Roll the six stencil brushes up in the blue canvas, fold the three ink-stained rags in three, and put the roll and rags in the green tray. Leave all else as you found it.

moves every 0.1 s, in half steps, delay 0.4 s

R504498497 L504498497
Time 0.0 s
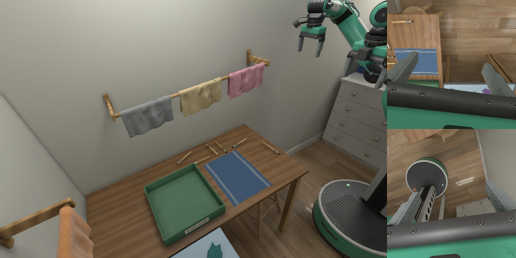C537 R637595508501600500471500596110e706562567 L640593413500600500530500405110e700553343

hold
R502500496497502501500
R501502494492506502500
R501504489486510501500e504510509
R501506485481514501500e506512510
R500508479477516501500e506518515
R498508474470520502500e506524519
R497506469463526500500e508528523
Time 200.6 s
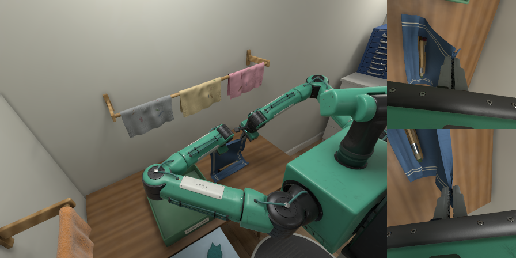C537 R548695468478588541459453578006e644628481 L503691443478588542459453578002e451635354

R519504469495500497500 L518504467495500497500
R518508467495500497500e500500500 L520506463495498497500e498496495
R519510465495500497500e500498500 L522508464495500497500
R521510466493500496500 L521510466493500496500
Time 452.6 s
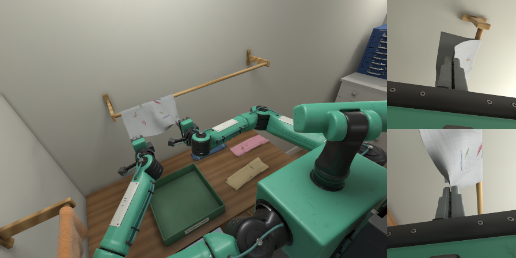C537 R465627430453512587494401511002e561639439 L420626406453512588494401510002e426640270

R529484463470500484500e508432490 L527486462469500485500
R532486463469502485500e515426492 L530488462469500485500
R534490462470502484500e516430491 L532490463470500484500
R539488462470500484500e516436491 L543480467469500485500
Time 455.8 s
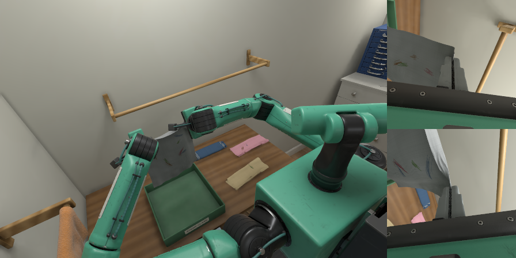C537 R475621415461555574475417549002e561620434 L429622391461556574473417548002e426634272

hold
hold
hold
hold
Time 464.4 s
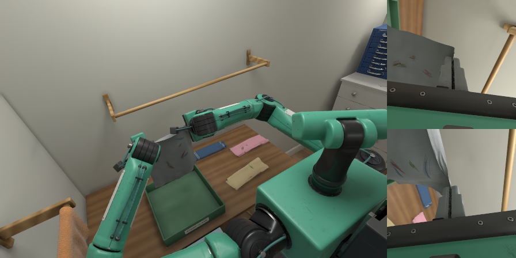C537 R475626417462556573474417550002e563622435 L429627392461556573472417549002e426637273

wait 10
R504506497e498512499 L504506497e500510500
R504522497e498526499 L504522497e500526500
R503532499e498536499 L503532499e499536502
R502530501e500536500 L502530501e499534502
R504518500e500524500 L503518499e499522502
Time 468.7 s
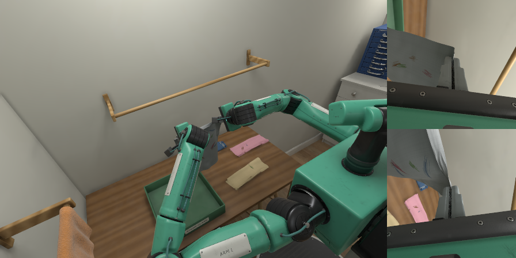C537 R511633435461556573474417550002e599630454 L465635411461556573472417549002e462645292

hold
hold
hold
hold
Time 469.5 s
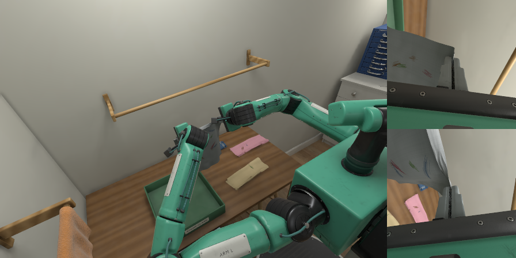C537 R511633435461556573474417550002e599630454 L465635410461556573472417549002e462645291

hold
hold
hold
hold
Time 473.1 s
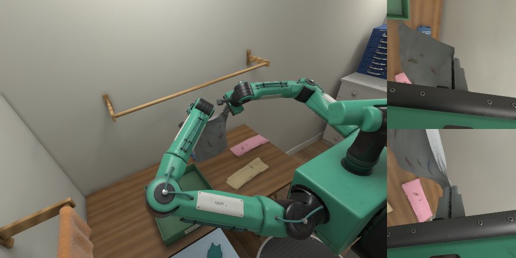C537 R524646471471577556464436568002e625628471 L478646447470577556464436568002e463620332

R505524521496500498500 L505524521498500499500
R505524516 L503524515498500499500
R502522513498500499500 L502524513
R501520510 L501520510498500499500
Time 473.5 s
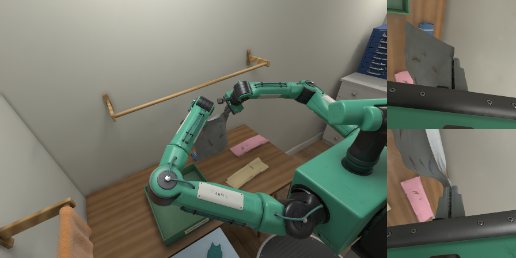C537 R526651478472580553463440571002e628632474 L480651454472580553463440571002e464619339

R501518507498500499500 L502516508498500499500
R502514505 L502514505
R501512503 L501512503
R502508501 L501508503498500499500
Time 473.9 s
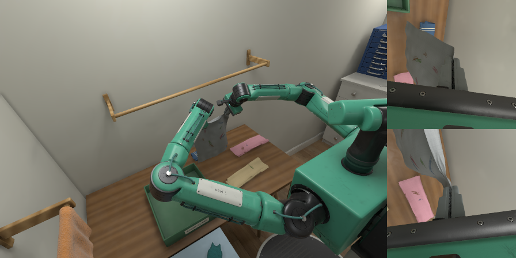C537 R526656482473581552462442572002e628634475 L480657457472581552462441571002e464620342

R502506501 L502506501
R504504502 L502504501
R504502502
R503500499 L503500499
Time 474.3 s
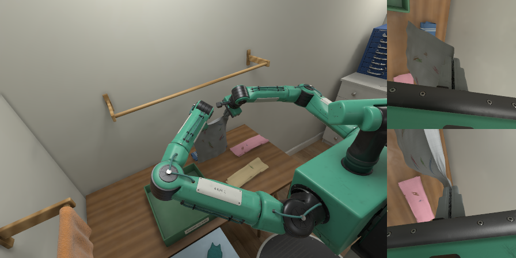C537 R525661483473582551462442572002e628637475 L480661459473582551462442572002e463622344

hold
hold
hold
hold
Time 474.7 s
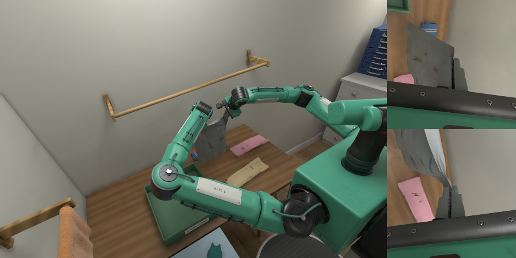C537 R525662484473582551462442572002e628638476 L479662459473582551462443572002e463622344

hold
R504502497 L504500497
R505506496 L505506496e502498501
R505514496 L506514494
R506520494 L507518492
R508524490498500499500e503512504 L508524490
R509526487e503512504 L509526487
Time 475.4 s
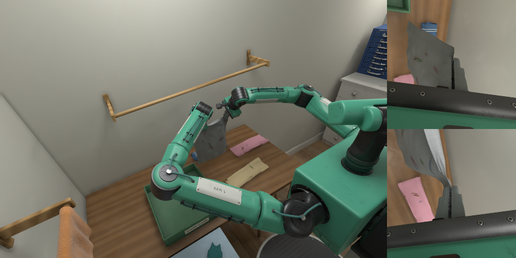C537 R525663483473582551462442572002e628638476 L479663459473582551462443572002e463622344

R512526482497500501500e503512504 L511524483498500499500
R514522478496500500500 L514522478
R516516475496500498500 L514516474496500498500
R518514471496500498500 L516512470495500497500
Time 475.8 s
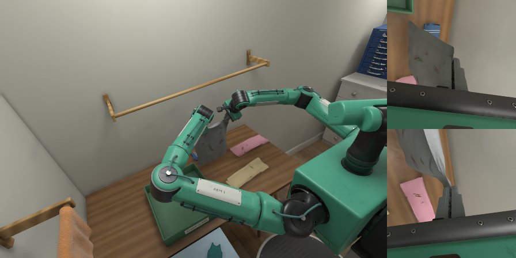C537 R526668482473582551462443573002e629641477 L480668458473582551462443572002e462624342

R519512469495500497500 L519510469494500499500
R519510469495500497500 L519510469494500499500
R519510469495500497500 L519510469
R519512469495500497500 L519512469496500498500e498502487
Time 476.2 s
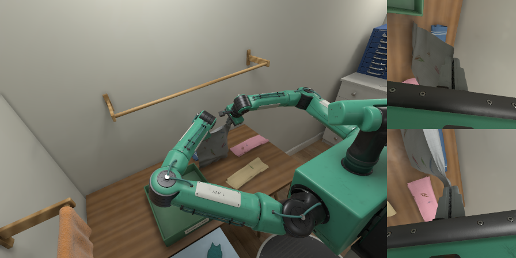C537 R528672478474583549461445574002e630642477 L482672453474583549461444573002e462625340

R518512471495500497500 L519512469495500497500e498500487
R518514471495500497500 L518514471493500496500e498504492
R518516471495500497500 L517516473495500497500e498506492
R518518471495500497500 L517518473495500497500
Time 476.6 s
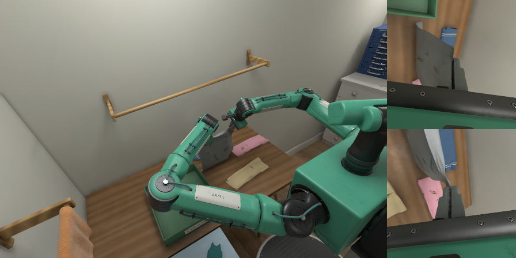C537 R532675471475585546460448576002e631644478 L486675447475585546460447575002e461627337

R517518473495500497500 L516516470495500497500
R515518472495500497500 L516518470495500497500
R515520472495500497500 L517520473493500496500
R517522473495500497500 L517520473493500496500
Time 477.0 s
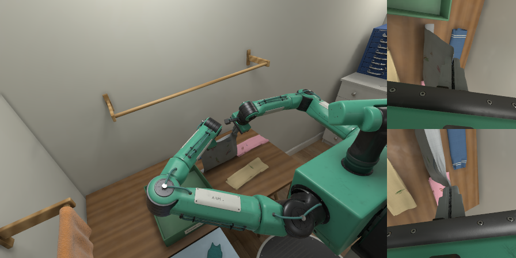C537 R536679464477588542459452578002e631647478 L490679440477587543459452577002e460627333

R518522476493500496500 L516520475495500497500
R516520475493500496500 L516522475495500497500
R514522474495500497500 L515522476494500499500
R515524476495500497500 L515522476494500499500
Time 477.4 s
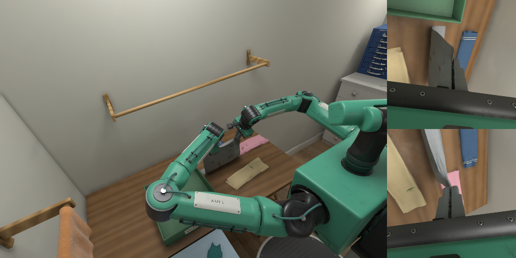C537 R539684458479590539458456580002e631650479 L493684433480590539458456579002e459630331

R515524476495500497500 L515524476495500497500e498504495
R514524478495500497500 L515524476495500497500e498502495
R513522480495500497500 L511520479495500497500
R511518483495500497500 L510516482495500497500
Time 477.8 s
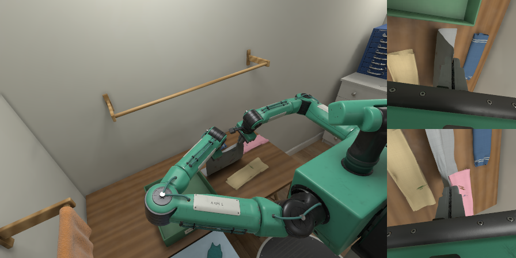C537 R542689452482592535457461581002e631653479 L496689428481592535457460581002e459632329

R509512487 L509512487
R508506490 L507506492498500499500
R505502496 L505502496
hold
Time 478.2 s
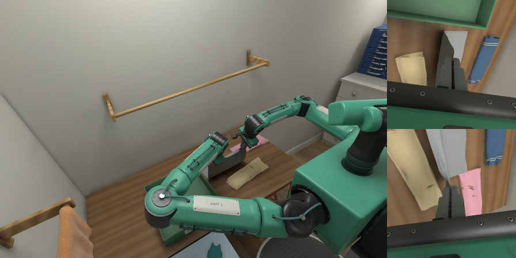C537 R544694448483593531456464583002e631656479 L498694424483593532456464582002e459632328

hold
hold
hold
hold
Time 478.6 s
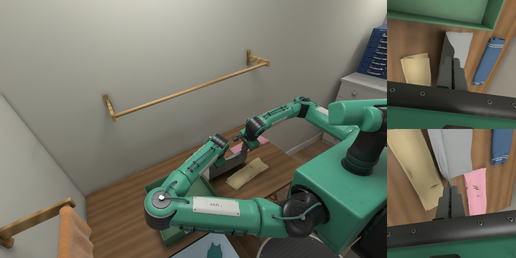C537 R545696446484594530456466583002e631657479 L499696422484594530456466583002e458633328

R499500502 L501498503
R495500509497500501500 L498500508
R493502517 L493502517
R489504524e503500499 L490504522498500499500
R487506527e500498500 L488506526
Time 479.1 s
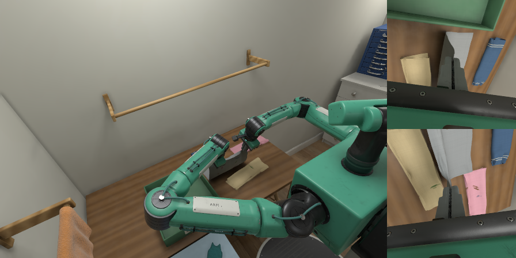C537 R545696446484594530456466583002e631657479 L499696422484594530456466583002e458633328

R485506528498500499500 L486506526
R485506528 L486504526500502500500
R485506528498500499500 L486504526497502501500
R486506529 L487506527
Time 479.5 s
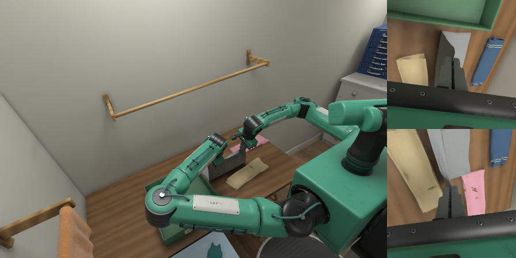C537 R543697450484594529456467584002e631658479 L497697425484594529456467583002e458633330

R486506529 L487506527498500499500
R486508529497500501500 L487506527
R486510526 L488506526498500499500e504496525
R487510527498500499500 L488508526e505496528
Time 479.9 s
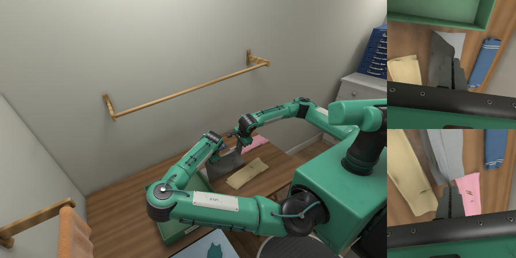C537 R539699456485595528456469584002e631658479 L493699431485595528456468584002e459633335

R487510527498500499500 L488508526498500499500
R487512527498500499500 L488512526498500499500
R487514527496500498500 L488512526498500499500
R487512527 L488510526498500499500
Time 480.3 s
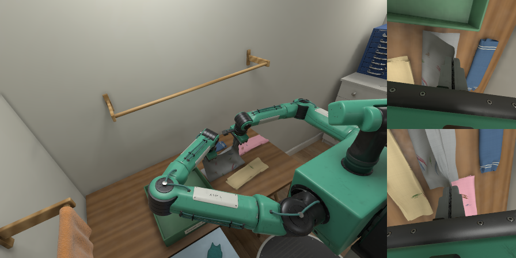C537 R535701463485595526456470585002e630660479 L490701438486595527456470585002e459633340

R488510526498500499500 L488510526496500498500
R489514524498500499500 L489512524
R489518524496500500500 L489514524498500499500
R491522520 L490516522498500499500
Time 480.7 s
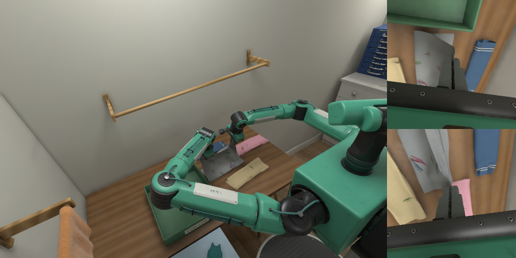C537 R532705469487596524455473585002e629661478 L487704444487596526456471585002e460634345

R493526517498500499500 L494518519498500499500
R494526515496500498500 L495522518496500500500e507504529
R493526517496500498500 L494524515e507506529
R493528517496500498500 L494524515496500498500e504514525
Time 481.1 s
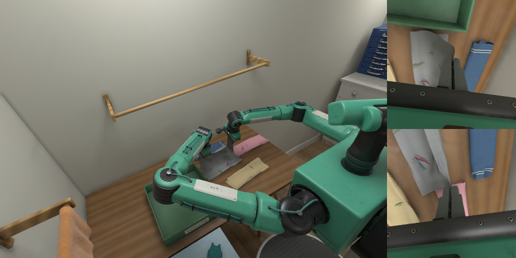C537 R529708475488597522455475586002e627663477 L484707449488596523456474586002e461635350

R494528515 L492526514e504516525
R495528513498500499500 L492526514496500498500e506514526
R495528513496500498500 L495526513
R496528511 L498526512498500499500
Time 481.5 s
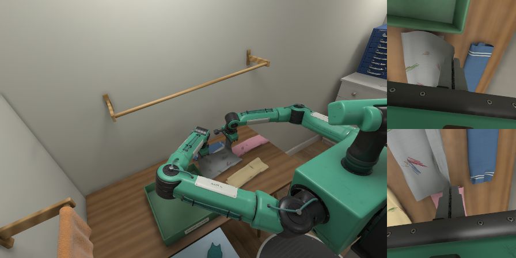C537 R526715479489598519455478586002e625666476 L482712454489597521455476586002e462637355

R497526510497500501500e491506495 L496526511496500498500
R498518508498500499500e494504494 L497526510
R500510504498500499500 L497524510498500499500
R502506501 L498516508498500499500
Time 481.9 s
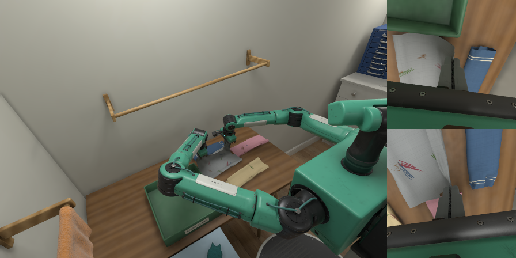C537 R524722483491598516454481587002e622670474 L479720457490598518455479587002e463641361

L500510504
hold
hold
hold
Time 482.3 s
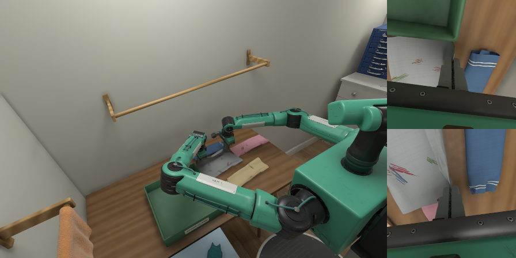C537 R524726484492598515454483587002e622671474 L478725460492598516455482587002e463643364

R505496496502500501500 L505496496
R507494492504500502500 L507494492502498501500
R509490487507500504500 L508492486504498505500
R512488482511500506500 L511490481508500507500
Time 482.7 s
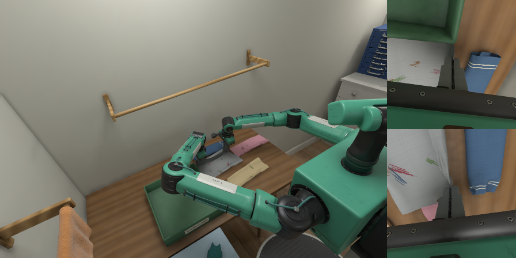C537 R524727484492599515454483587002e622671474 L478727460492598516455482587002e464644365

R514488478512500507500 L514488478511500506500
R515488476514500508500 L515488476511500504500
R515492476514500508500 L515490476511500506500e493494476
R515496476512500507500 L515492476511500506500e495492479
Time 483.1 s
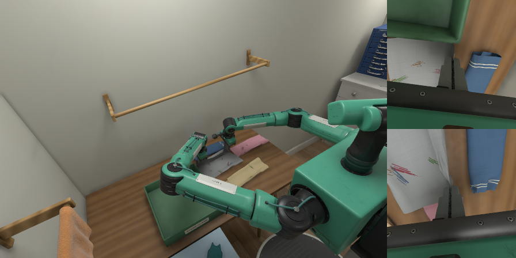C537 R525725482490598519455478586002e623671475 L479726458490598518454479586002e463643363

R515500476512500507500 L514496478511500506500
R515502476514500508500 L512498477512500507500
R513502475515500506500 L513500475512500507500
R515502476513500505500 L515500476512500507500
